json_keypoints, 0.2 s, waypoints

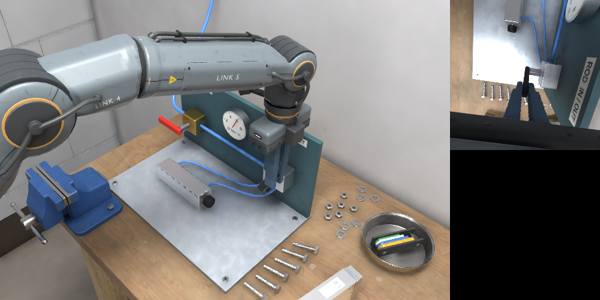R 754 -151 1042, -1 1 -100, 100 0 -1, 12. Camera 212 -553 1692, 53 54 -65, 71 -71 -1
{"arm": {"points": [755.4, -152.8, 1161.5, 737.6, -151.2, 1041.8, 770.0, -151.2, 1041.3]}}

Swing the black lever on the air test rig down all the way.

{"arm": {"points": [753.8, -170.6, 1140.4, 738.6, -171.4, 1020.6, 767.0, -171.4, 1020.3]}}
